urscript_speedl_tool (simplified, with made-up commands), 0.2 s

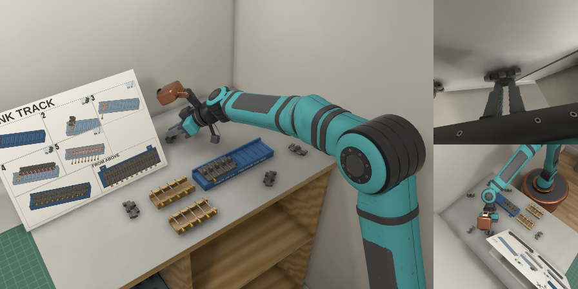R -150 793 1025, -75 62 22, -28 0 -96, 11. Camera 824, 0 64 77, 100 0 0

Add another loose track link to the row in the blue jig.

speedl(in_tool([-0.020, 0.010, -0.108, 0.71, 0.01, 0.55]), a=5)
rq_move(255)
